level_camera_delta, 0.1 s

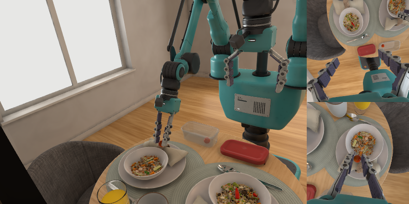R -34 455 668, -29 91 -30, -77 -4 63, 24. L 246 246 559, 0 100 0, -75 0 66, 116. Camera 1328, -6 41 91, 99 14 0

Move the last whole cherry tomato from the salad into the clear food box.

R535490535505500495499 L500500500500500500500
